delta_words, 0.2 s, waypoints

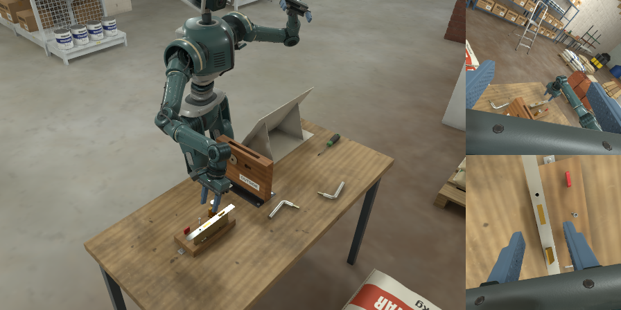R -84 956 974, -19 96 -19, -73 -1 68, 47. L 269 498 1644, 0 7 -100, -91 -41 -3, 110. Base. Camera 1131, 0 60 80, 100 0 0

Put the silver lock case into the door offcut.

R right 16 down 13 near 1 tipnear 1 ccw 1 L left 1 B500500500
